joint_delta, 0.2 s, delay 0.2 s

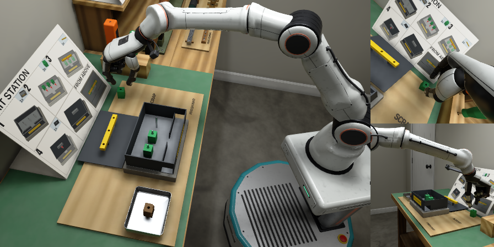R joints 34 40 65 12 46 -49, 766 -372 92, 6 -1 -100, 98 -17 6, 19, tips 21 38 176, 23 95 178, 8 62 106, -14 57 94, -30 55 85. Torso joints 418. Base. Camera 740 451 852, -17 -60 -78, -98 20 6

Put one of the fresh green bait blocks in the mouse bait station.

R499500502501497501501t500500500i501501500m498500500r500500500l500500500 B500500500
